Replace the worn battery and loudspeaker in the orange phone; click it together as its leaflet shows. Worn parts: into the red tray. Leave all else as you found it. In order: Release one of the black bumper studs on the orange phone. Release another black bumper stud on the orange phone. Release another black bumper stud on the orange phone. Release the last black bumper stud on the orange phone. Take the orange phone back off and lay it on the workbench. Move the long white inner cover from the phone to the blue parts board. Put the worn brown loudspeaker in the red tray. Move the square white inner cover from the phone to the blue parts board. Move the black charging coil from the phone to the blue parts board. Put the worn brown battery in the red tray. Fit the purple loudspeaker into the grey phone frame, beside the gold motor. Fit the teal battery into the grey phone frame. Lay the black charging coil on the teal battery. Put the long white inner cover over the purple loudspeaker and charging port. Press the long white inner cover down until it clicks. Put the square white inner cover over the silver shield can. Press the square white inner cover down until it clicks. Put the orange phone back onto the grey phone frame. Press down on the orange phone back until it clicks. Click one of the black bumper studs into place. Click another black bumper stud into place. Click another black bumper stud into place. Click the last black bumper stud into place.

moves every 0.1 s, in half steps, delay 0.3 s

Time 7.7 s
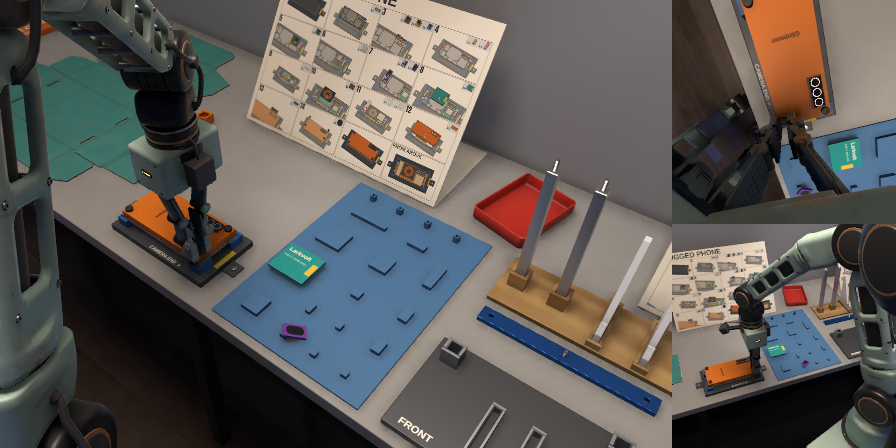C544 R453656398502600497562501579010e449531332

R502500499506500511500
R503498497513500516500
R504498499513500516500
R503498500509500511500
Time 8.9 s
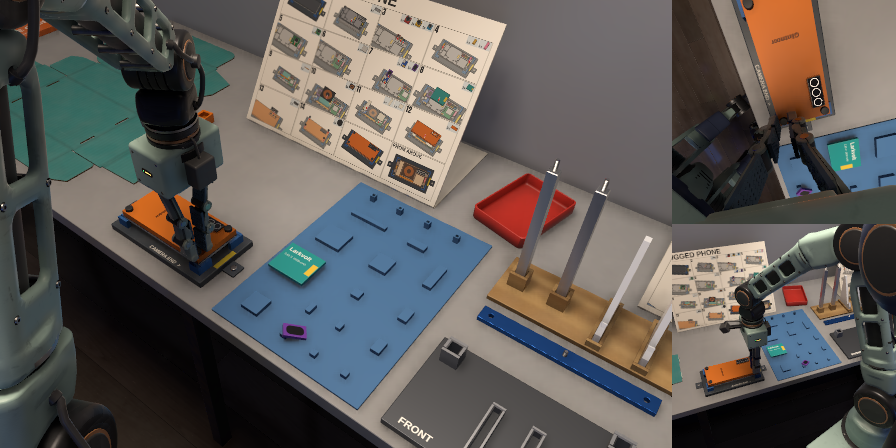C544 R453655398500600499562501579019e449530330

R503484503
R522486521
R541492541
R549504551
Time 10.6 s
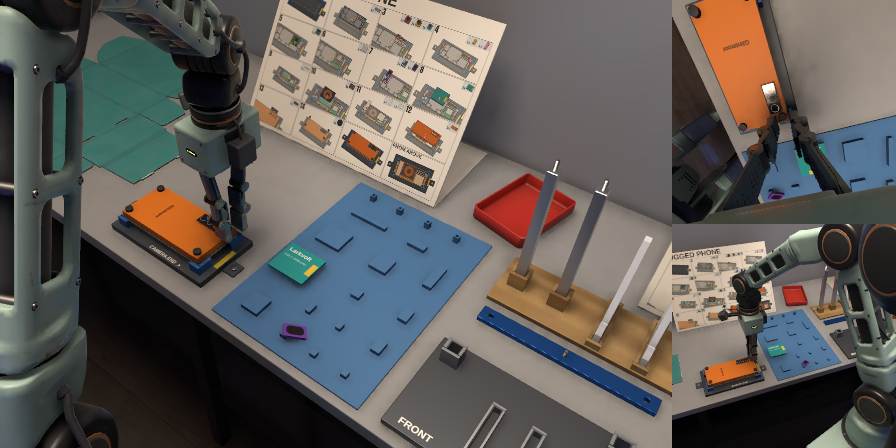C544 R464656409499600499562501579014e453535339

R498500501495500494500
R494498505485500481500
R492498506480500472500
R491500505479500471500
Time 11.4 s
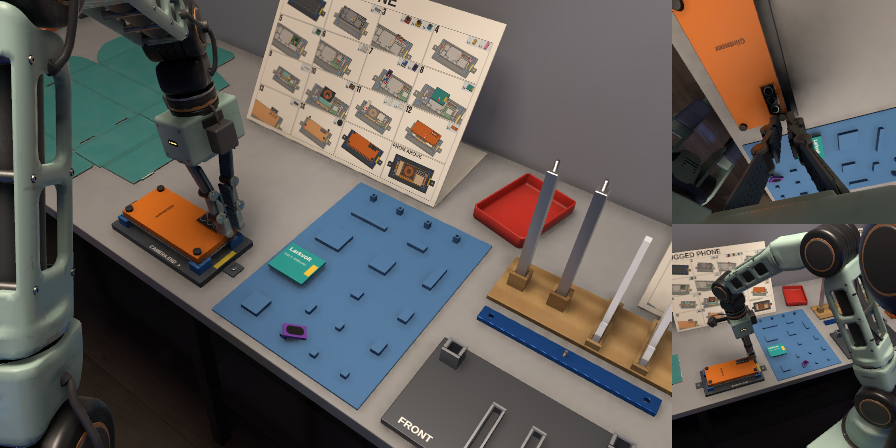C544 R463655410518597485562501578010e447538347

R503502497521500529500
R503500497523500528500
R502498499516500520500
R498498501508500509500
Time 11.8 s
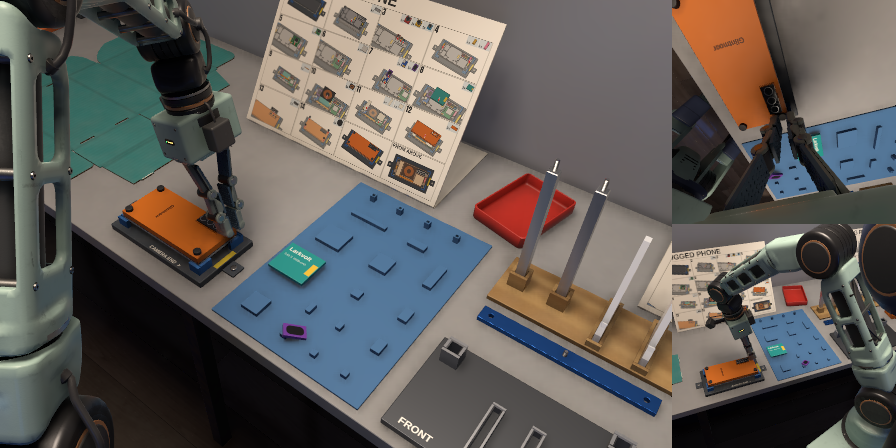C544 R464655409515598487562501579010e448538346

hold
hold
R500500503501500502511
hold
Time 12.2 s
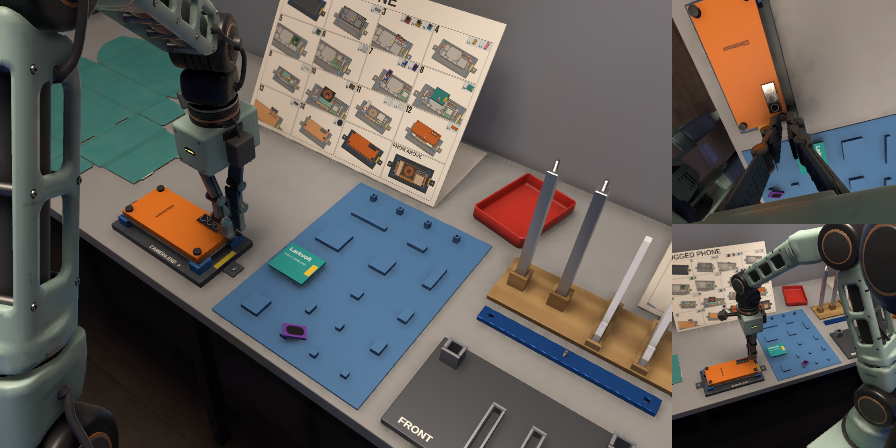C544 R464655409500600499562501579010e453534339

R498500501
hold
R500498500
R502490499
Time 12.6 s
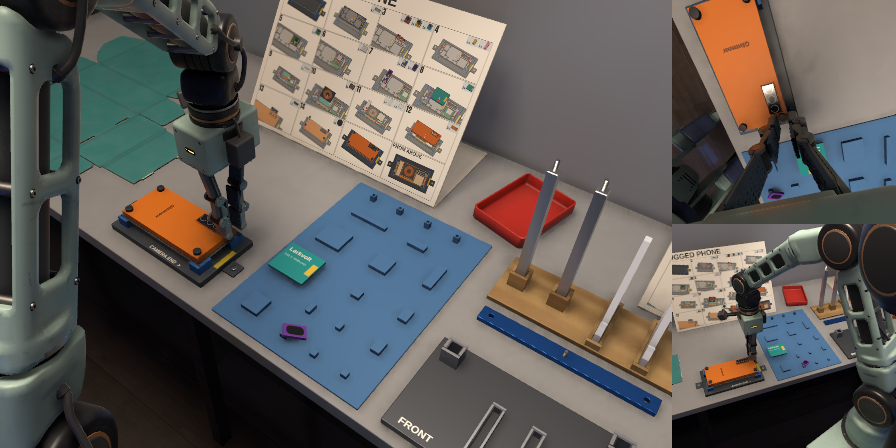C544 R464655409500600499562500579020e453534339

R497484503
R474482519
R449488539
R430494554
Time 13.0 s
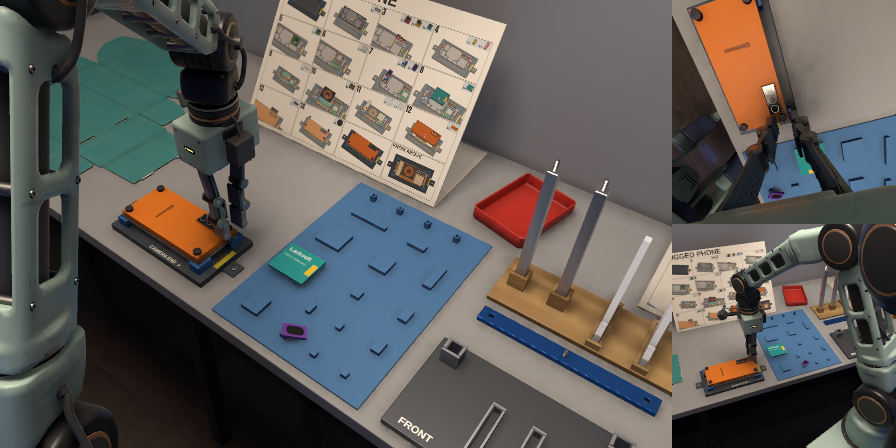C544 R464655409500600500562501579021e453534339

R421498558e485522543
R418500561
R420502560
R427510553
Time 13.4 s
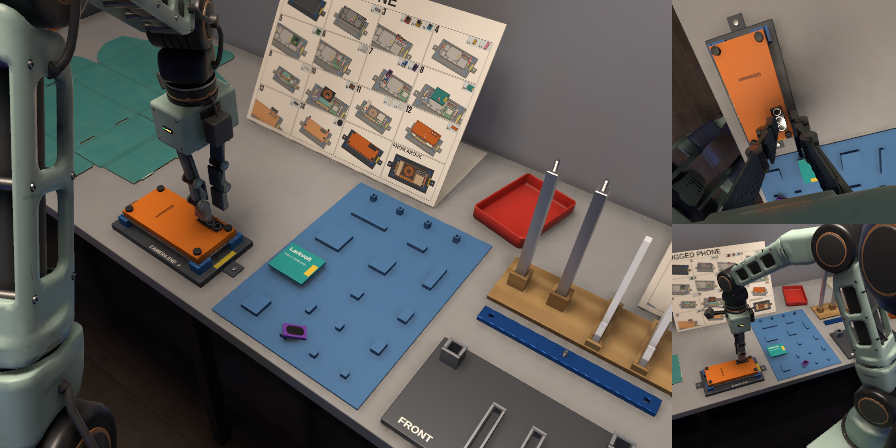C544 R454652417500600499562501579021e450536343

R441518545
R467522526
R491518508
R502508499
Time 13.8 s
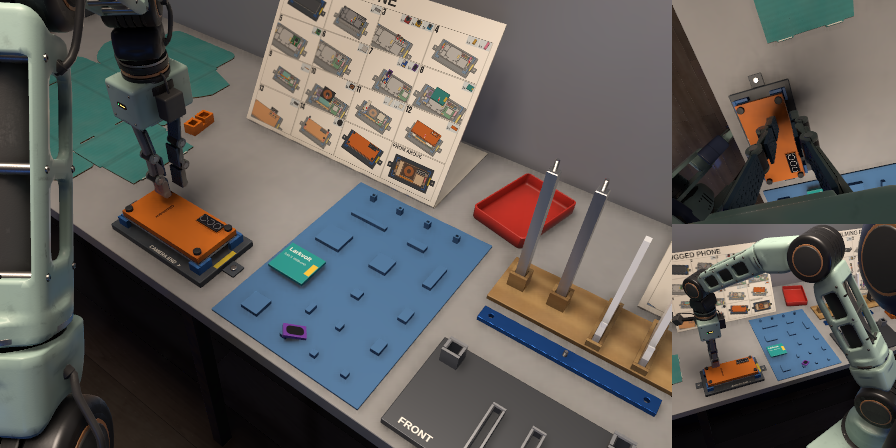C544 R437652430500600499562501578021e445542353

R502502499
hold
hold
R500502500500500500479
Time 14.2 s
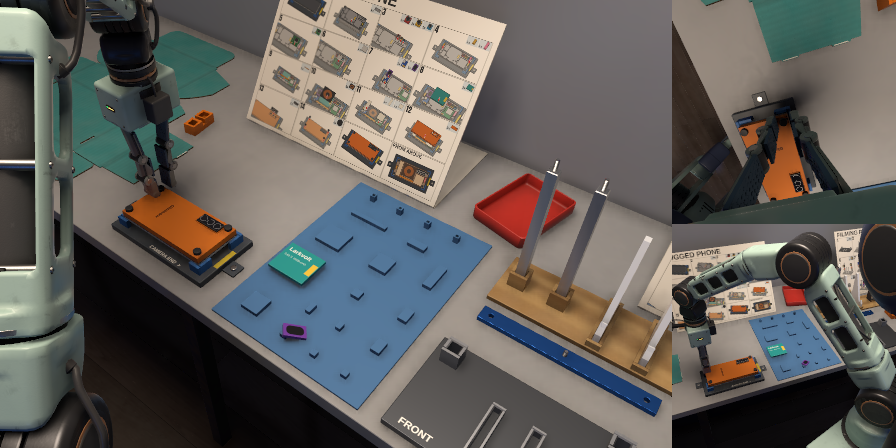C544 R433656433500600499562500579021e443545357

hold
hold
hold
hold
hold
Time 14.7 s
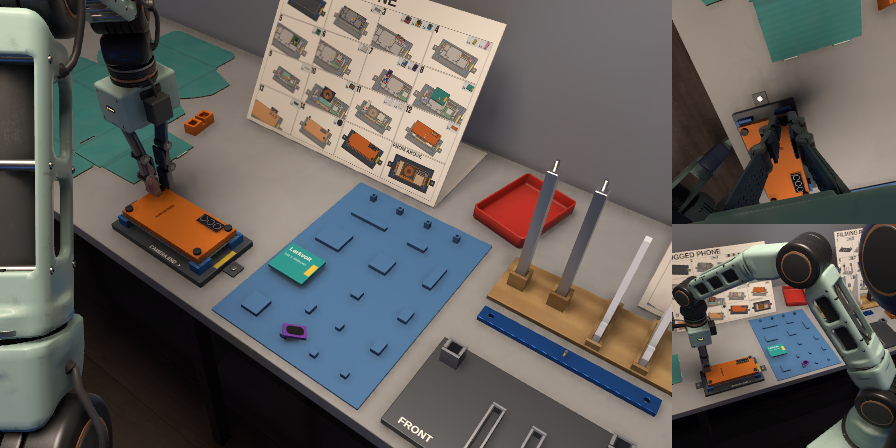C544 R433656433500600499562501579011e443545357

R503500500503500503500
R504498499508500509500
R506498498513500516500
R506498498513500516500
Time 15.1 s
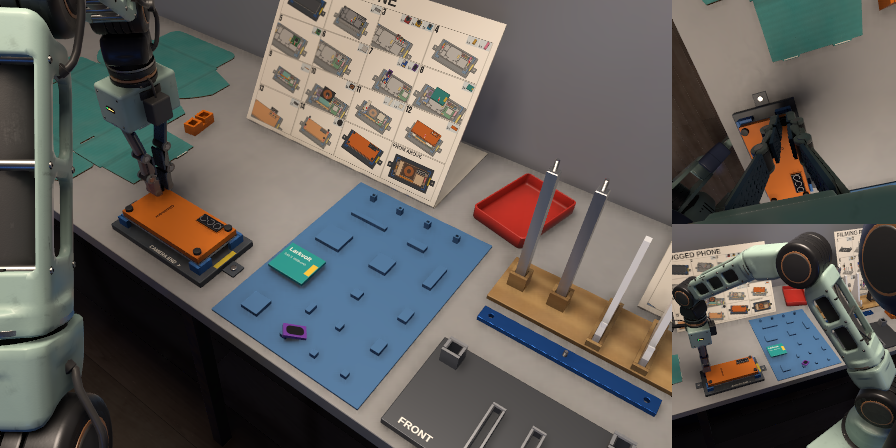C544 R433656433500600499562501579010e443545357

hold
R501500502496500495500
R500498503490500488500
R500498503487500484500
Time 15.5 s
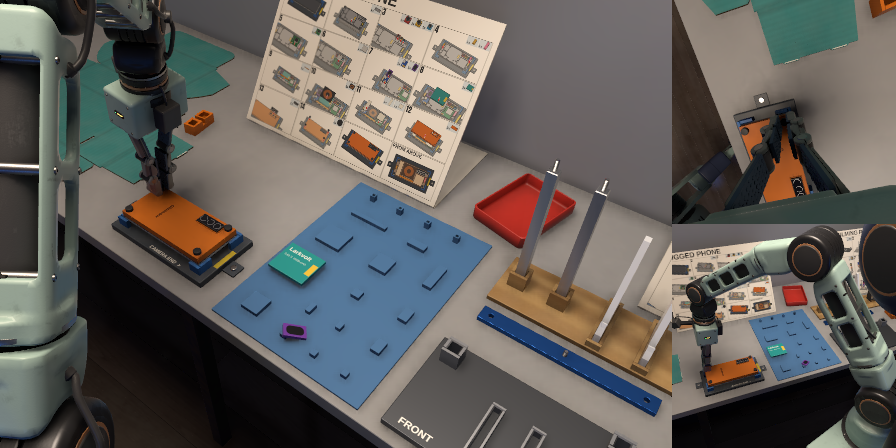C544 R433656433490599507562500579010e448542352

R500498503490500485500
hold
hold
hold
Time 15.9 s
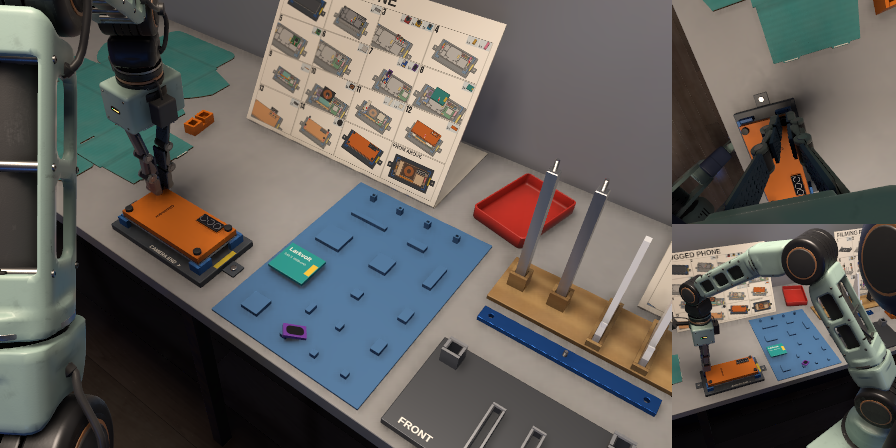C544 R433656433496600501562501579010e445544355

R503498500500500500511
hold
hold
R499500498
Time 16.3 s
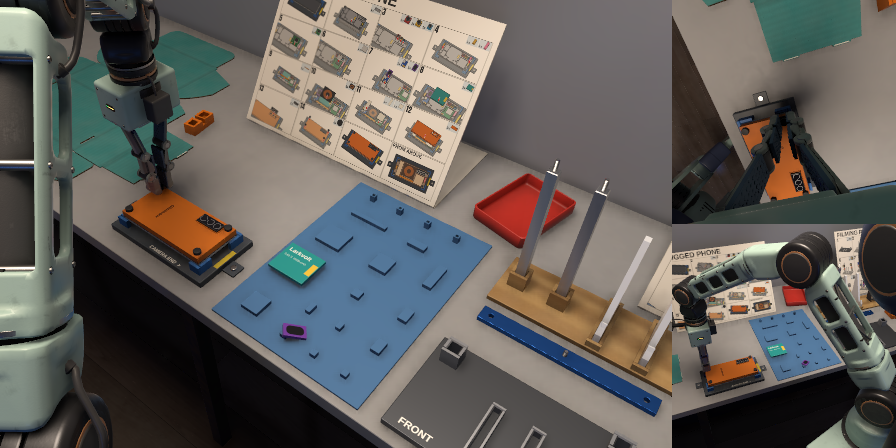C544 R433655433500600499562501579010e443545356

R499496498
R499488498
R490484488
R471486464
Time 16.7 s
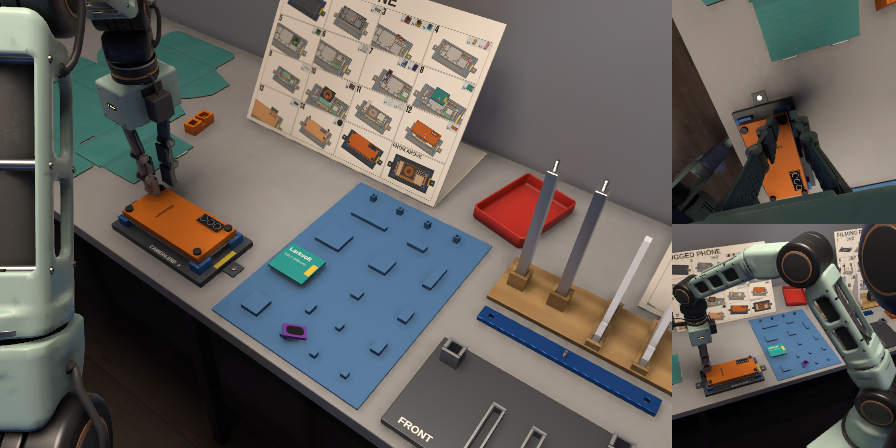C544 R433655433500600499562501579021e443545356

R459496449
R456506443
R469516458
R484518480
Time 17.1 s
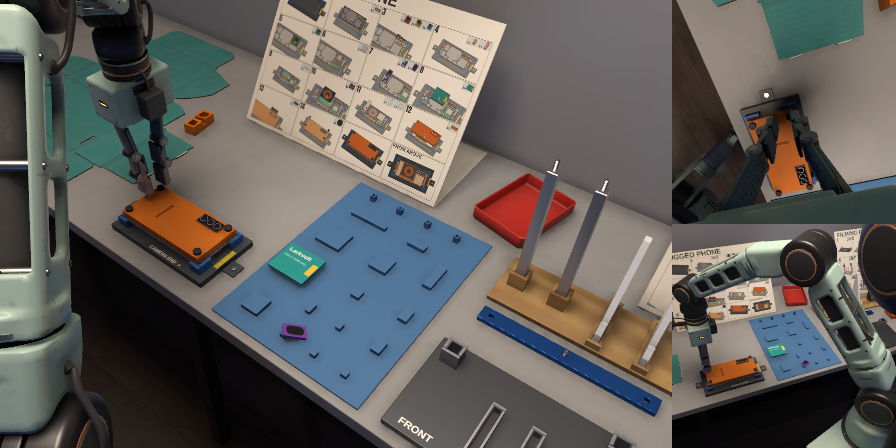C544 R431653430500600499562501579021e442542353

R496514495
hold
R501502502
hold
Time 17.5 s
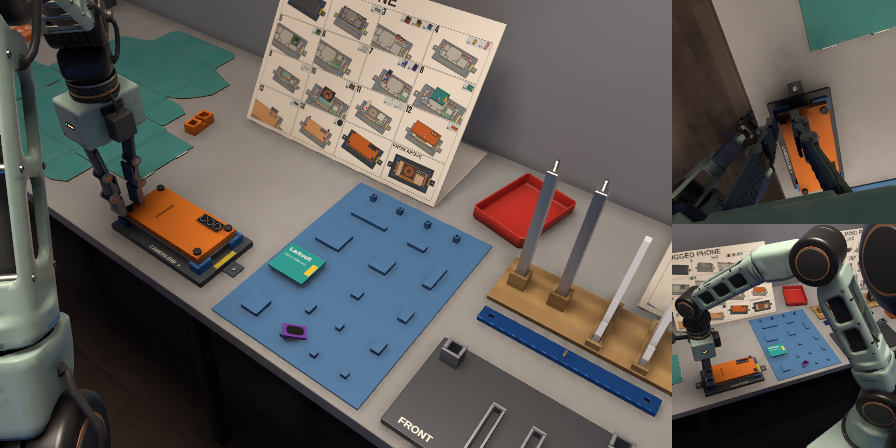C544 R424655421500600500562500579021e440539348

hold
R500500500500500500479
hold
hold
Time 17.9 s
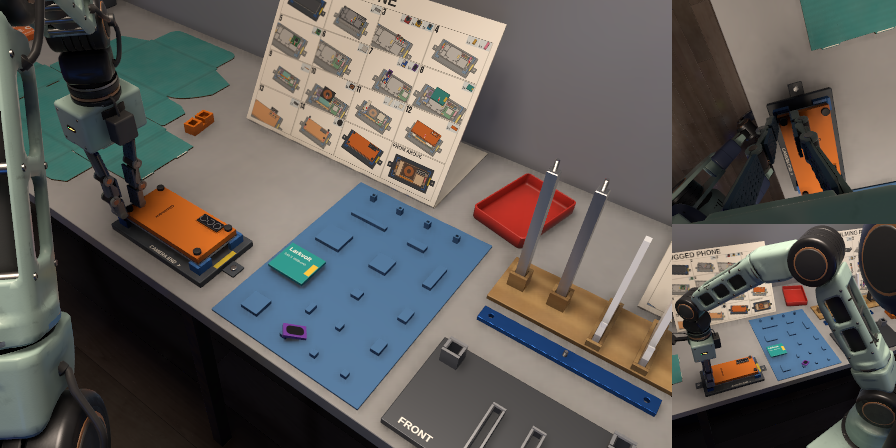C544 R424656421500600499562501579021e440539349

hold
hold
hold
R502500499503500503500
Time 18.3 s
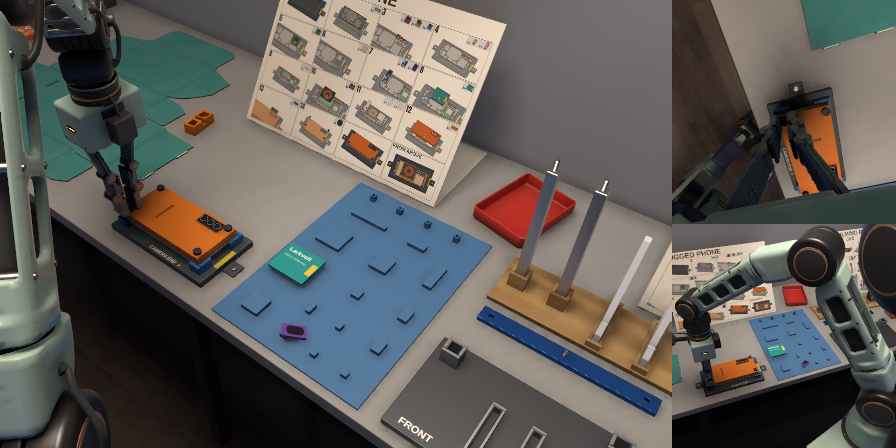C544 R424656421500600499562501579010e440539349

R504500499508500509500
R506498498513500516500
R506498498513500516500
R504498499506500508500
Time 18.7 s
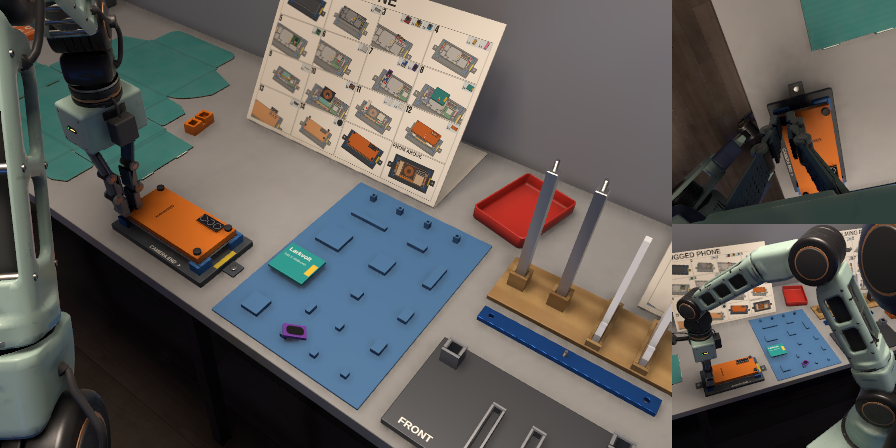C544 R424656421498600501562501579010e440539348

R501498502496500495500
R500498503490500488500
R500498503486500483500
R500498503490500485500
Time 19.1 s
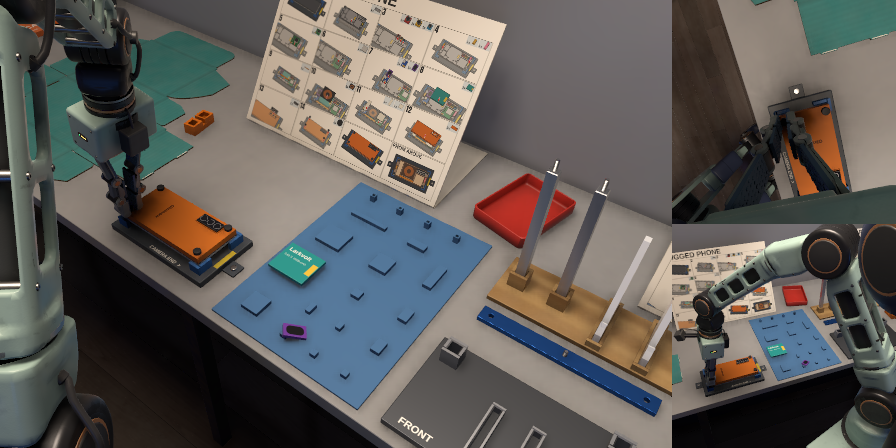C544 R424656420489599507562501579010e444536344

R501500502497500493500
hold
hold
R503500500499500498511
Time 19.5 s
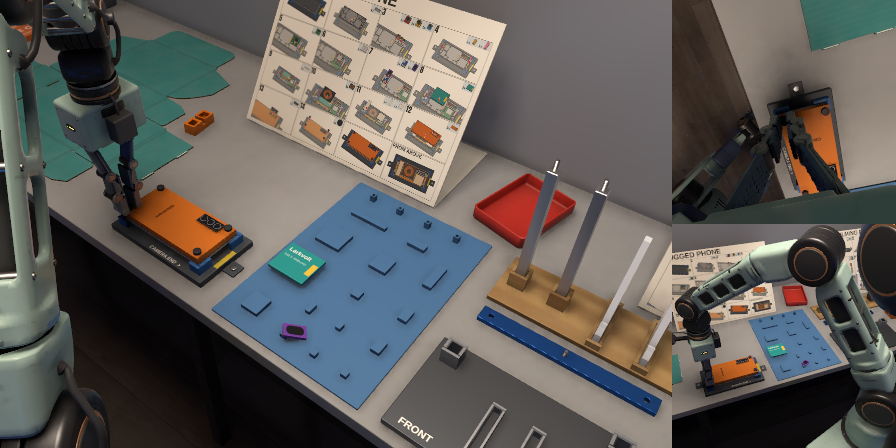C544 R424655421500600499562501579010e440539348

hold
hold
hold
R499496498
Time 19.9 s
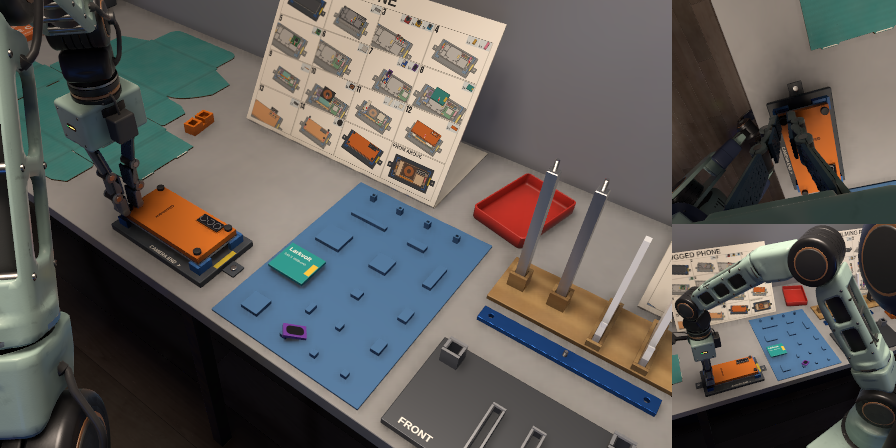C544 R424655421500600499562501579016e440539349

R499488498
R510480497
R532474492
R556480486
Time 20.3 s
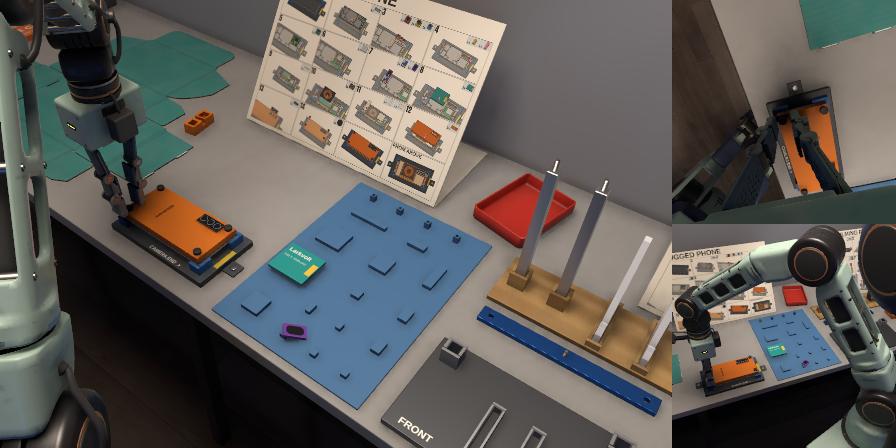C544 R424655421500600499562501579021e439539348

R573492479
R572504481
R557514485
R537516491e520500499
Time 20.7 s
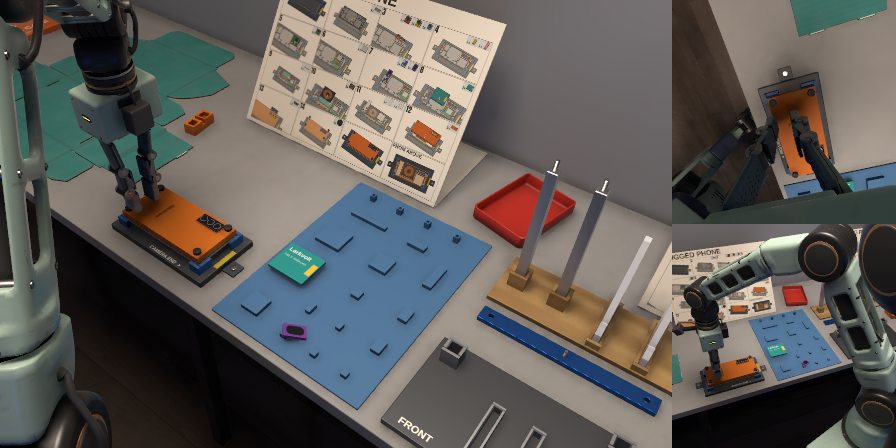C544 R433650418500600499562501579021e442537344

R516508497
hold
hold
hold
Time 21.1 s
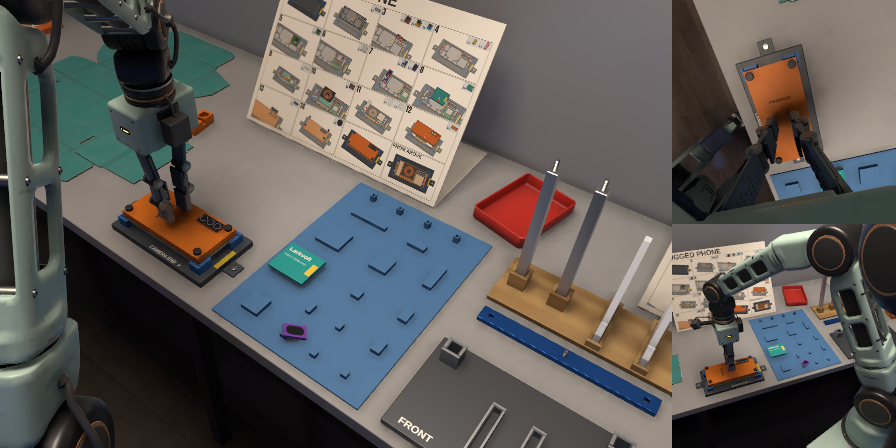C544 R443653415500600499562501579021e447535342

hold
R497502500500500500540
R497506500500500500540
R498508501500500500540
R500508500500500500540
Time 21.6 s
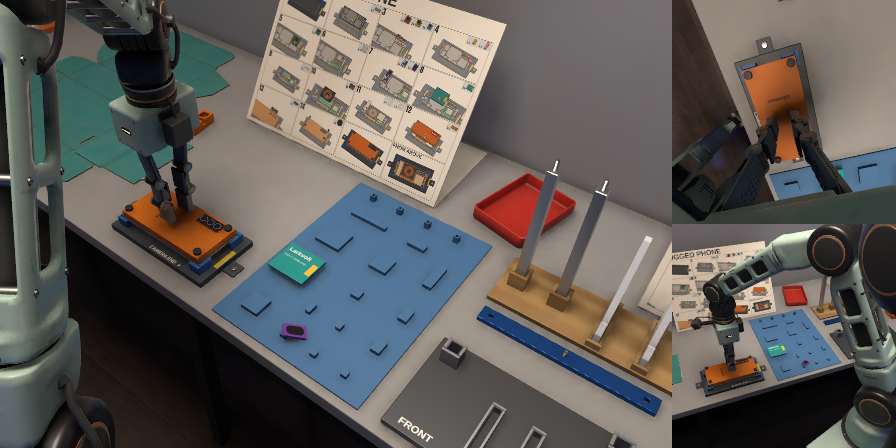C544 R443653415500600499562501579021e447535342

R500506500500500500540
R500506500500500500529
R500508500
R500508500
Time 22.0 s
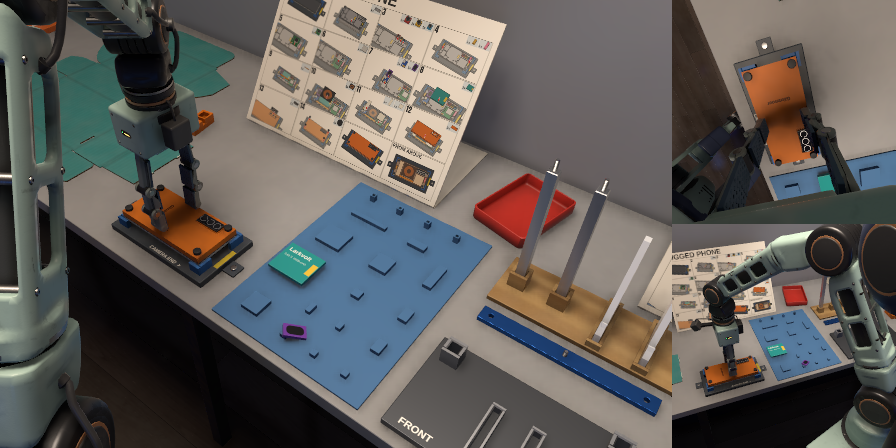C544 R443654415500600499562501579059e447536343

R500512500
R500516500
R500512500
hold
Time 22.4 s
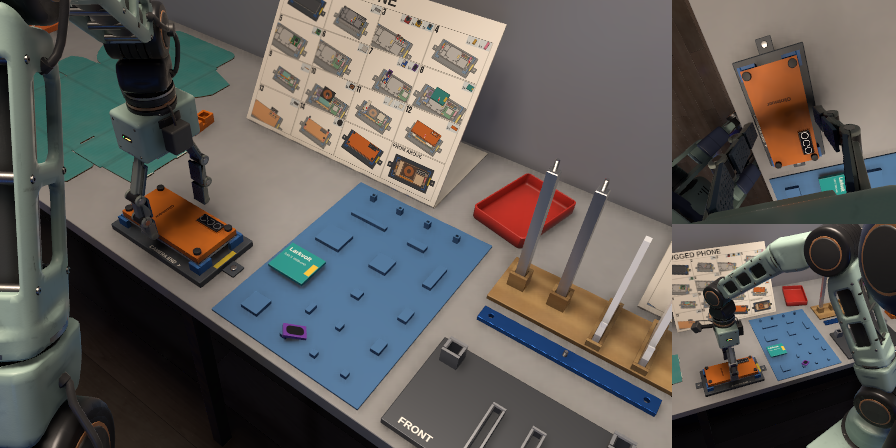C544 R443656415500600499562501579088e447536344

hold
R500500500500500500478
hold
hold
hold
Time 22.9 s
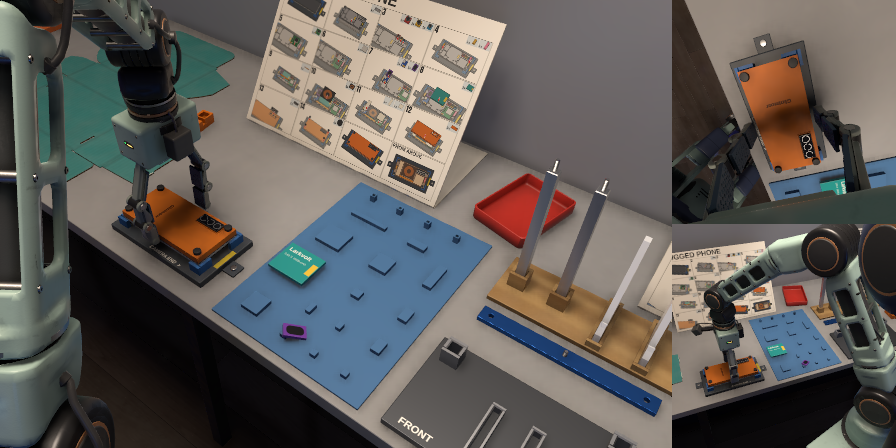C544 R443658415500600499562501579088e447537345

hold
hold
hold
R500496500
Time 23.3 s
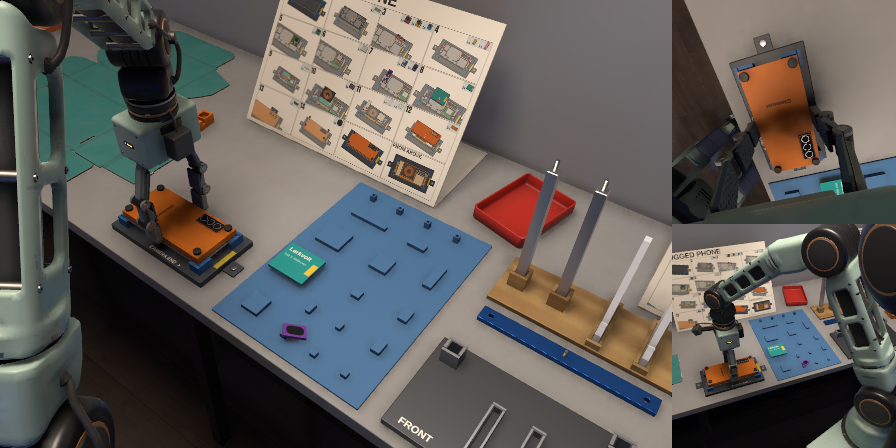C544 R443658415500600499562501579077e447537345

R500494500
hold
R500492500
hold
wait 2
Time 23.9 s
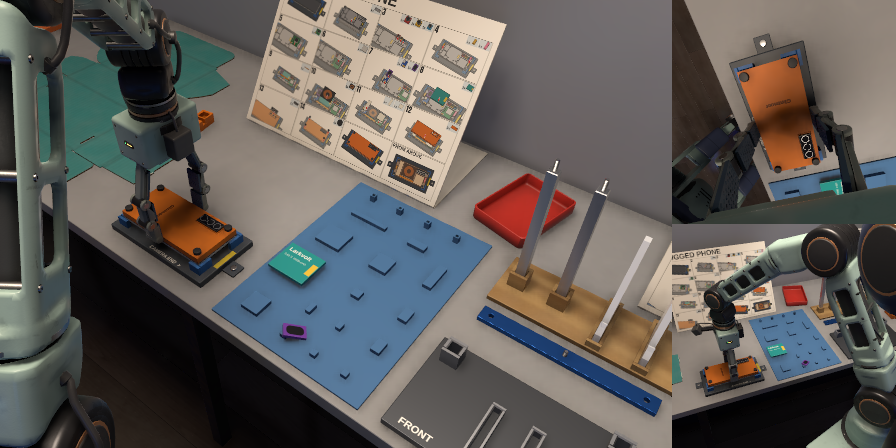C544 R443658415500600499562501579077e447537345

hold
hold
R500498500
hold
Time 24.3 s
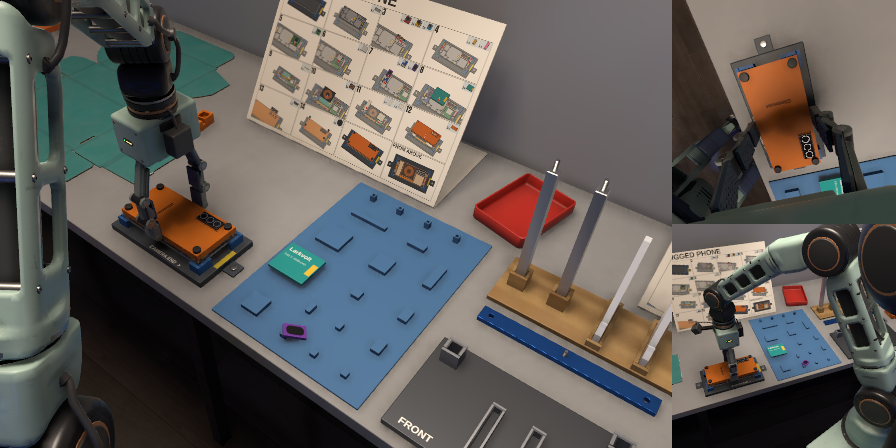C544 R443657415500600499562501579077e447537344

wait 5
R500498500
hold
hold
hold
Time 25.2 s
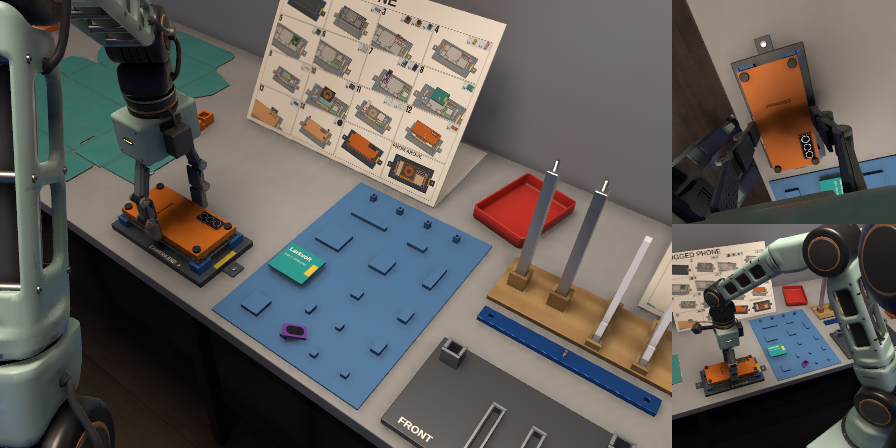C544 R443657415500600499562501579077e447537344

hold
hold
hold
R500498500
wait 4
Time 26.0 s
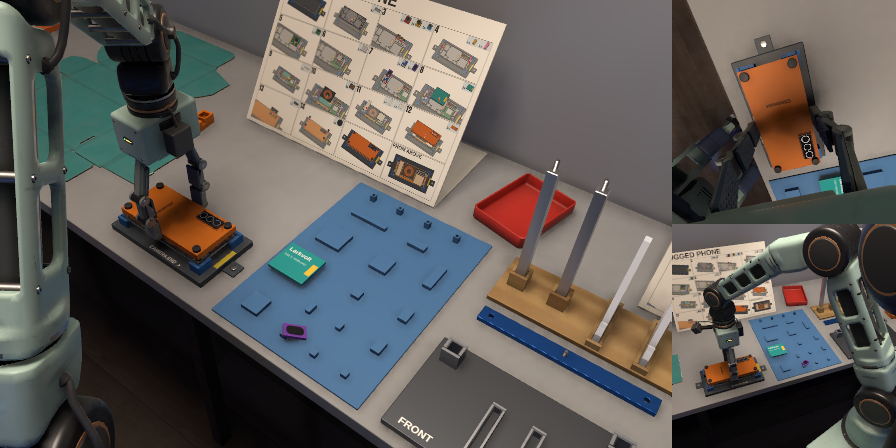C544 R443656415500600499562501579077e447537344

hold
R500492500
R503484503
R520480525
R540482550
R554488570501500502500
R560498578
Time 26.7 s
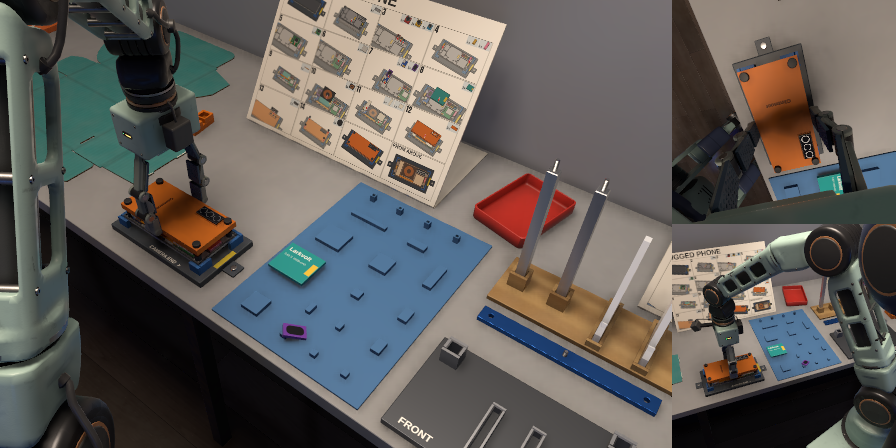C544 R444654416500600499561501579077e447536343

R561512579
R557530574
R543552553
R524562530503500497500
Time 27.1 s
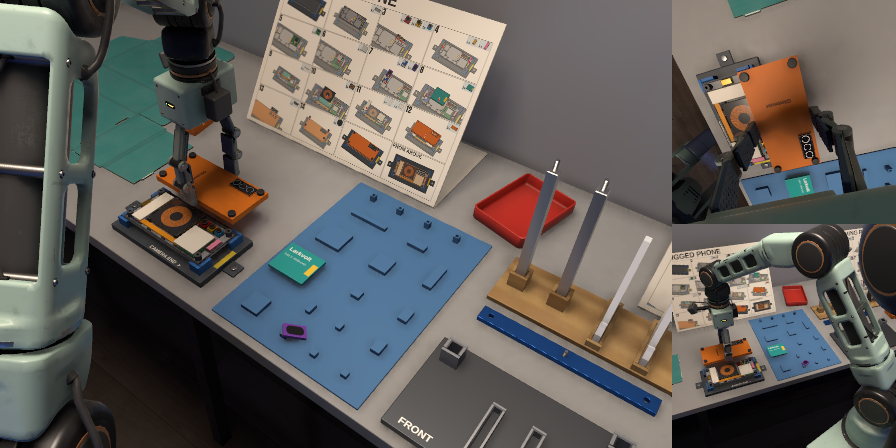C544 R456652432499600499562501579077e451542352

R510548512
R500524503
R499508498
hold
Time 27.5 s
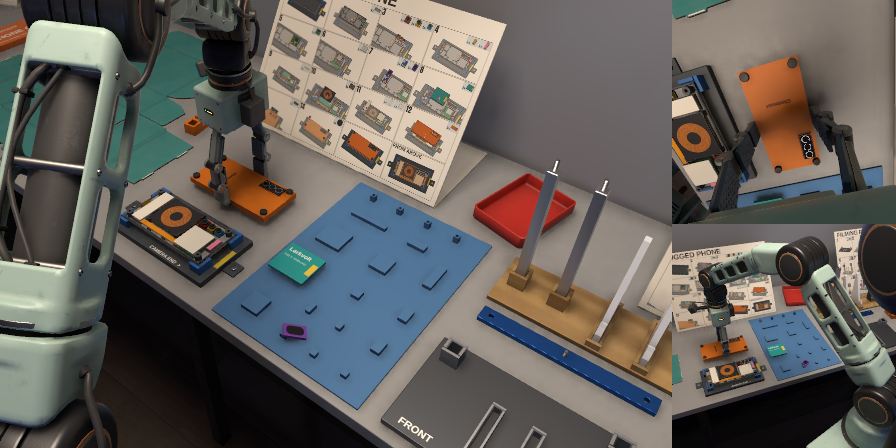C544 R464663442500600499562501579077e456553364

R500502500
hold
R500502500500500500510
R500502500500500500509
hold
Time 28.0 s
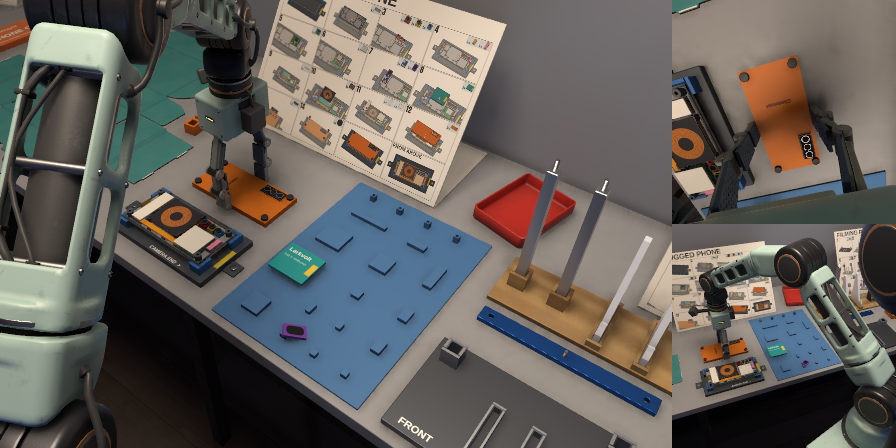C544 R464665442500600500562500579077e456554365

hold
R498498501
R498488501
R499474498
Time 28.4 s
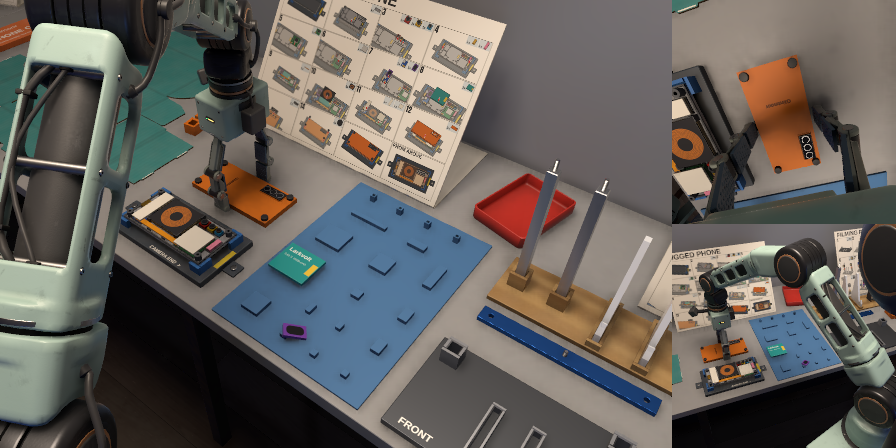C544 R464665442500600499562501579086e456554365

R495454497
R487438493497500497500
R464438480494500492500
R439448469491500489500
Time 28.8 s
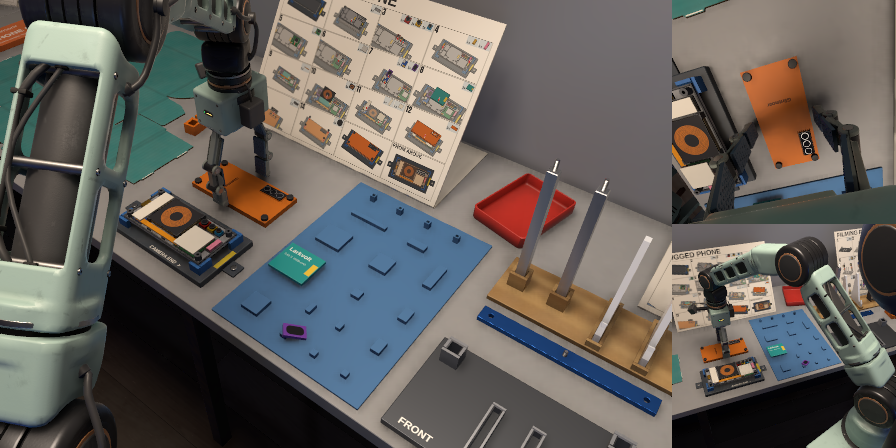C544 R464661441500600499562501579086e455553364

R423470459489500486500e456482484
R418490456486500483500
R415500455486500483500
R416504457485500484500
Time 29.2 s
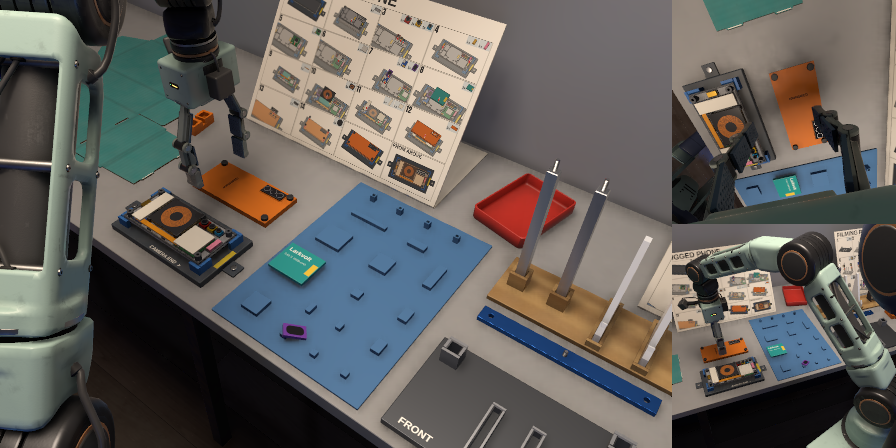C544 R454649437506600495562500579086e449547359

R431512463487500487500
R450520473492500491500
R475514484496500495500
hold
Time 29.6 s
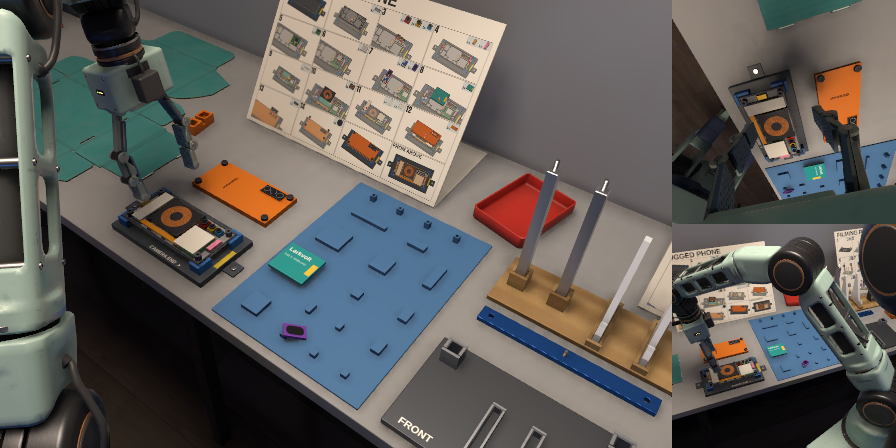C544 R436649427519597485562500579086e438546358

R500502500498500501500
hold
R498502501500500500490
R500516500
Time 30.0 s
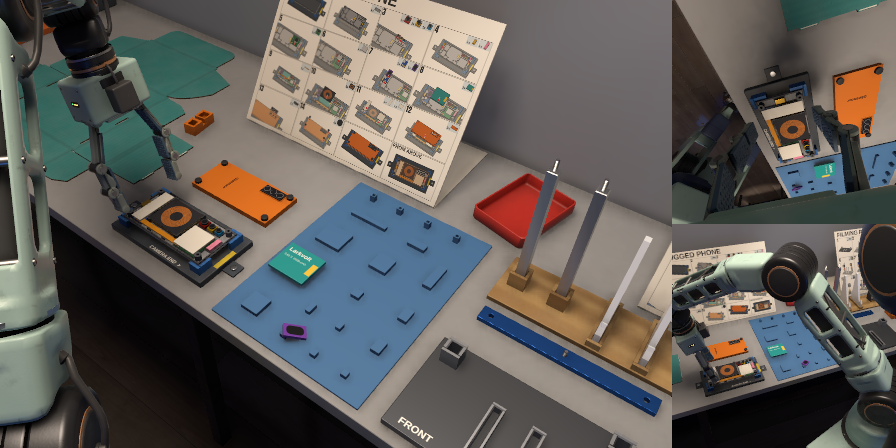C544 R431651425522596483562500579086e433548359

R501530502
R501528502
R500518500
R500508500
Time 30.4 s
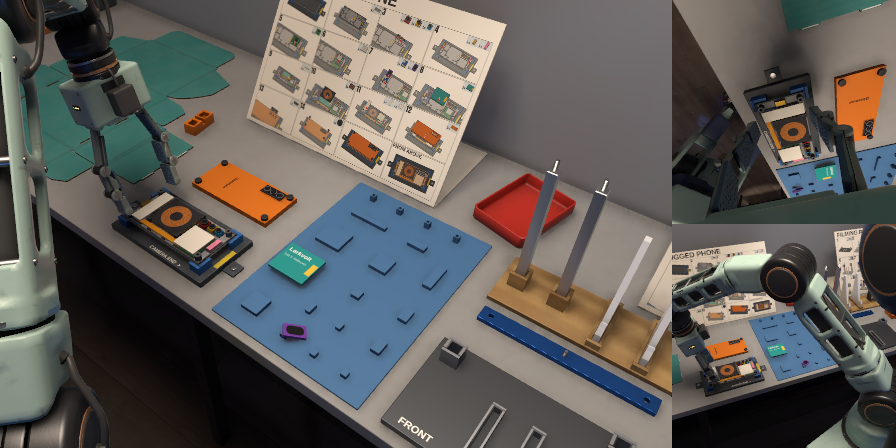C544 R431654425522596482562500579076e433548359

hold
R500500500
hold
R500500500498500501480
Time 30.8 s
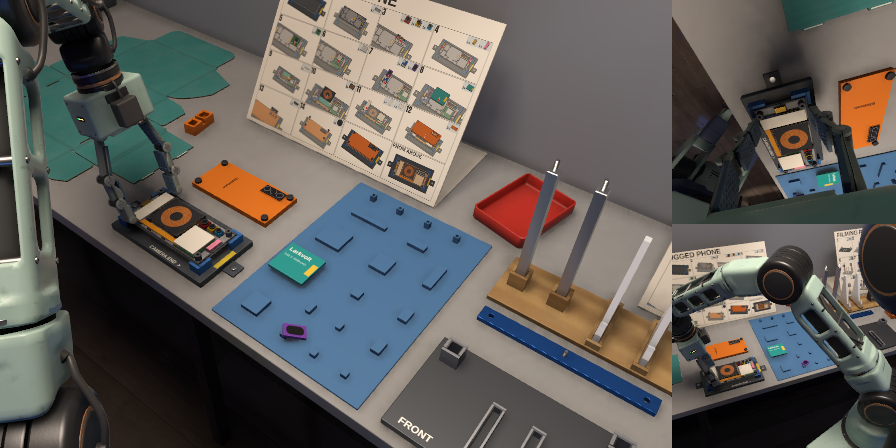C544 R431657425522596482562500579076e433550361

R500500500
hold
hold
hold
hold
